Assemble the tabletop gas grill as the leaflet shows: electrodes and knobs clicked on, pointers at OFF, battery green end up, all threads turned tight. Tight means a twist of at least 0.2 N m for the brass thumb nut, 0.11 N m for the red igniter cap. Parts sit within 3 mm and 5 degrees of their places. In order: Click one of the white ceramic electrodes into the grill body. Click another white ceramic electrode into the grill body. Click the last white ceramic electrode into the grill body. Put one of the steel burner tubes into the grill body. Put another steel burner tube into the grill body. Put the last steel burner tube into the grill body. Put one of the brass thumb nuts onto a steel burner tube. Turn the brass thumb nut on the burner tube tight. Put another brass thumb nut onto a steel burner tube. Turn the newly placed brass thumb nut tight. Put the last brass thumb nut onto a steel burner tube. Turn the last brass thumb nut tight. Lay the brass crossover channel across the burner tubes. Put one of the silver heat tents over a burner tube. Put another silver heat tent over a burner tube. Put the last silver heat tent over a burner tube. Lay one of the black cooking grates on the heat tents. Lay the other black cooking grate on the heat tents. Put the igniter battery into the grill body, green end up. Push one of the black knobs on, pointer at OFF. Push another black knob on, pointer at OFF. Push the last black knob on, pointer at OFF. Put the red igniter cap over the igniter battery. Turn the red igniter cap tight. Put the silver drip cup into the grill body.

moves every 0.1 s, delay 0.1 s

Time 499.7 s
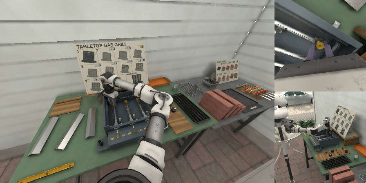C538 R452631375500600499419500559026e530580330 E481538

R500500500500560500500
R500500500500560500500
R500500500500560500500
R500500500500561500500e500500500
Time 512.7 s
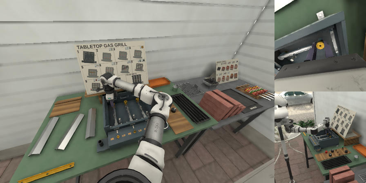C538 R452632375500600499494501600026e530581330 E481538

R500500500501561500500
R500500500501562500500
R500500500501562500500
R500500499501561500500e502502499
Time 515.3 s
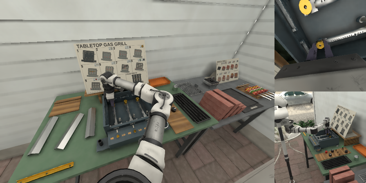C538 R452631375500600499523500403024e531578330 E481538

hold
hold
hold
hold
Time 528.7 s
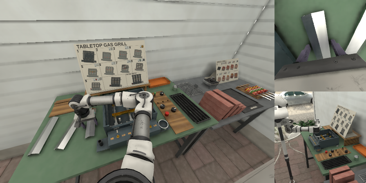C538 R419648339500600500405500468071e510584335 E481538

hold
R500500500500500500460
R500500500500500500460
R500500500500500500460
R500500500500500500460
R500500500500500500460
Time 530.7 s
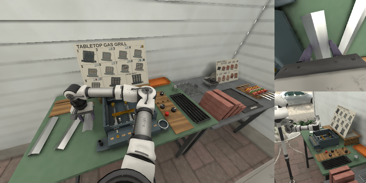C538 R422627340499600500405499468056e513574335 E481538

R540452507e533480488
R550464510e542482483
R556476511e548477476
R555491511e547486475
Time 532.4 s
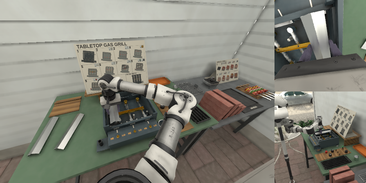C538 R462622348499600500405499467056e548571320 E481538

R500509500
R500509500
R500509500
hold
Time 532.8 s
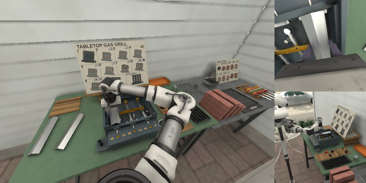C538 R462626348499600500405499468056e548573320 E481538

hold
R500501499500499500510
R500501500500499500509
hold
hold
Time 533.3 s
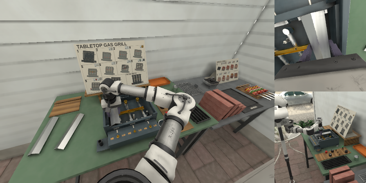C538 R462627348499600500406499467064e548574320 E481538

hold
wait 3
R500490500
R500480499
R496470498500501500500
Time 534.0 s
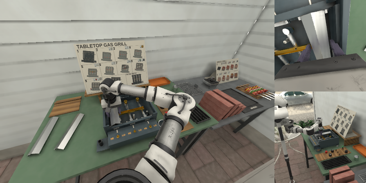C538 R462626348499600500406499467065e548573320 E481538

R490467496
R475471492500502500500
R461480487500504500505
R449493482500506500500
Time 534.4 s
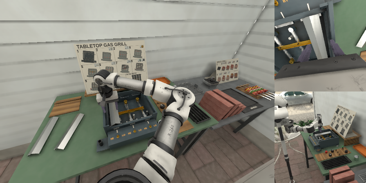C538 R457613346499600500405499468065e543566322 E481538

R443503480500508500500
R440511479500509500500
R440516480500509500500
R441519480500509500500
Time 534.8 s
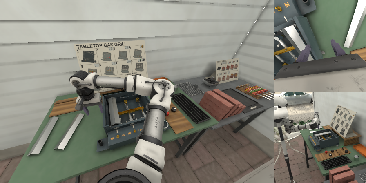C538 R434613338500600500402500479070e524562330 E481538

R442520480500509501500
R442521480500509501500
R443523480500509501500
R448526482500507500500
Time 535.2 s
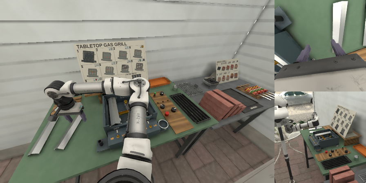C538 R410621329500600500400500492070e500564335 E481538

R455527484500505500500
R468525489501503501500
R481521494
R493513498
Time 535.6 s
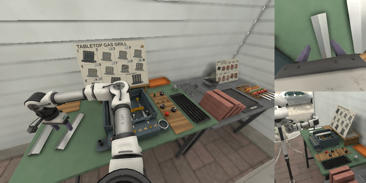C538 R391632322501600500400501500070e480569334 E481538

hold
hold
hold
hold
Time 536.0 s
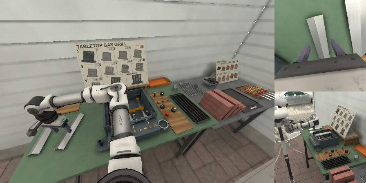C538 R389635321500600500400500500070e479570334 E481538

R500507502
R500515503
R501522503
R501524502499500500500
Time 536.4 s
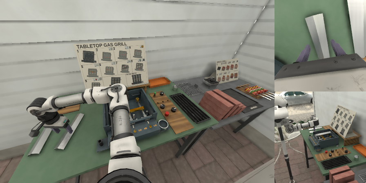C538 R389639322500600500400500500070e479572334 E481538

R500523501
R500519500
R500510500
R500503500
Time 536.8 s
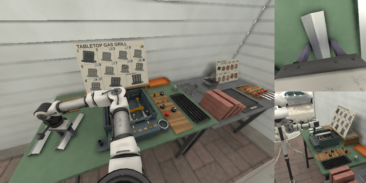C538 R389648322500600499400500500070e478577334 E481538

R500500500
R500500500500500500460
R500500500500500500460
R500500500500500500460
hold
R500500500500500500460
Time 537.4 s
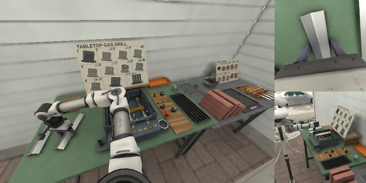C538 R389648323500600500400500500063e478577335 E481538

R500500500500500500490
R500500500500500500490
R500500500500500500490
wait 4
R500490500
R501479500
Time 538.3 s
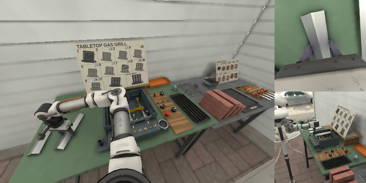C538 R389648322500600499400500500056e478577335 E481538

R504464502
R509453503500499500500
R518447506500497500500
R527448509500496499500
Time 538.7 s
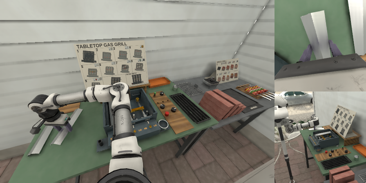C538 R392632323499600499400499499056e481570334 E481538

R537454512500496499500
R544461515500495500500
R550470517500494500500
R554477518500494499500
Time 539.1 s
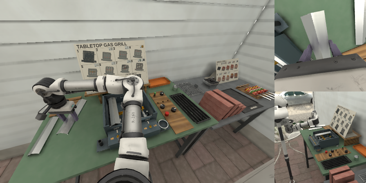C538 R408614329499600499400499492056e496561334 E481538

R557483519500495499500
R558487520500495500500
R558490520500494500500
R558491519500494499500
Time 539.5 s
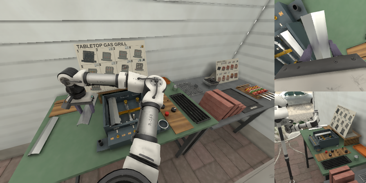C538 R431607337499600499401499484056e519559331 E481538

R558491519500494499500
R558492519500495499500
R559495520500495500500e543498474
R558499520500495500500e541495471
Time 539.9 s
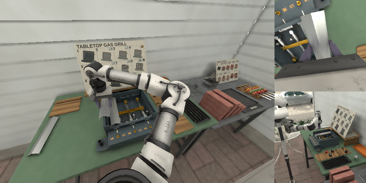C538 R455604346500600499403499476056e539561323 E481538

R557506519500495499500e537503473
R554515518500495499500e533513476
R544525515
R531531511501498500500
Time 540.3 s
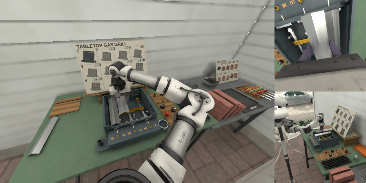C538 R479608354500600499405499469056e555563312 E481538

R517531506
R507525502
R501513500
R500504500500500500500
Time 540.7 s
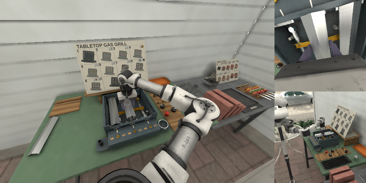C538 R485620356500600499405500467056e561570308 E481538

hold
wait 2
R501504499
R501509499501499500500
R501512499
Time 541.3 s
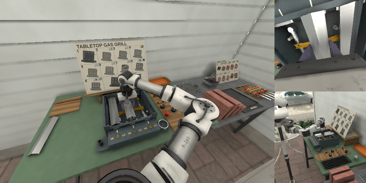C538 R485621356500600499405500467056e561571308 E481538

R500510499
R500509500
R500508500
R500505500
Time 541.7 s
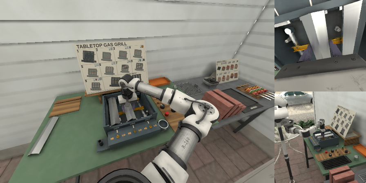C538 R485625356500600500406500467056e562573308 E481538

hold
hold
R500501500500500500510
R500501500500500500509
hold
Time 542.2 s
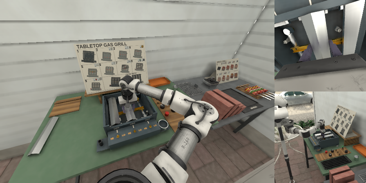C538 R485627356499600499406499467056e562574308 E481538

hold
hold
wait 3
R500491500
R499481500
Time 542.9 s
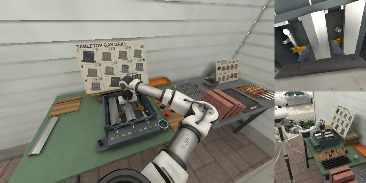C538 R485627356500600500406499467065e562574308 E481538

R495473498
R487472496
R471475492
R456481487500501500505
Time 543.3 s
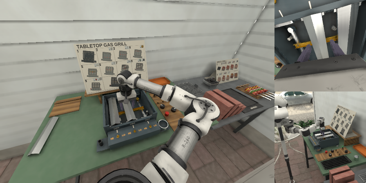C538 R483617355500600500406499467065e560569309 E481538

R446487483
R441492482
R440497482500501500500
R440500482
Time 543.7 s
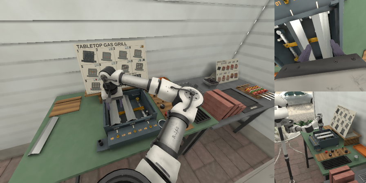C538 R462611348500600500405500467065e547563319 E481538

R440501482500501501500
R439501481500501501500
R439502481
R440502482500501500500
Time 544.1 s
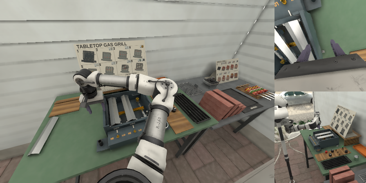C538 R437611340500600500405500469070e526560329 E481538

R440502482500502500500
R440502482
R440502481501501501500
R440502482501501501500
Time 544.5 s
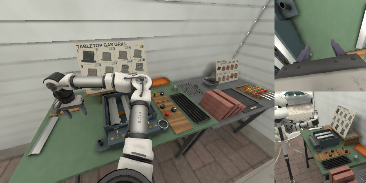C538 R412612332501600499404500471070e502559333 E481538

R440502482
R440503482500501501500
R440507481500501501500
R441511482500502500500
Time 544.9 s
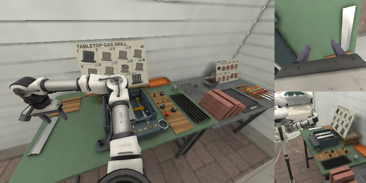C538 R387613324500600500404500472070e477559331 E481538

R443517483
R446524484
R457533487
R469539491
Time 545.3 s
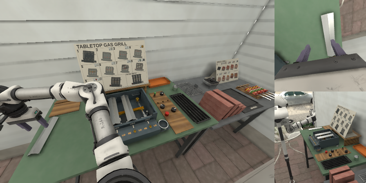C538 R363620316501600499403501474070e452564323 E481538

R482536496
R492528499
R498514500
R500505500
